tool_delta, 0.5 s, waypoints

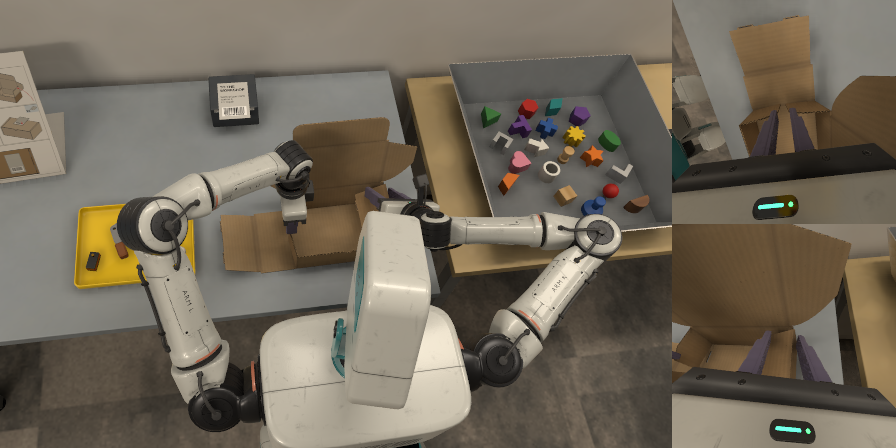R 197 1170 688, -30 66 69, 95 26 16, 48. L -12 1166 599, 0 100 1, -15 -1 99, 22. Base. Camera 1250, 7 89 46, 100 -8 0

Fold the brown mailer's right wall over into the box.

R475513525479500478480 L500501509501500500502 B500500500
